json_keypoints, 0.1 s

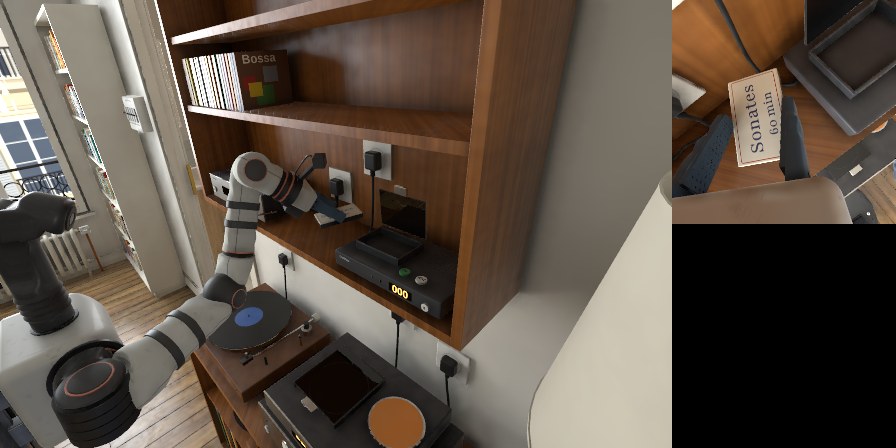R 572 -166 579, 71 -34 -61, -42 -91 1, 63. Camera 130 -689 892, 57 69 -44, 75 -66 -7
{"arm": {"points": [487.1, -124.9, 652.6, 590.0, -128.7, 578.4, 554.9, -203.4, 579.4]}}

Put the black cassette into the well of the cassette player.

{"arm": {"points": [456.6, -152.0, 665.6, 559.4, -181.9, 600.0, 515.1, -241.1, 599.3]}}
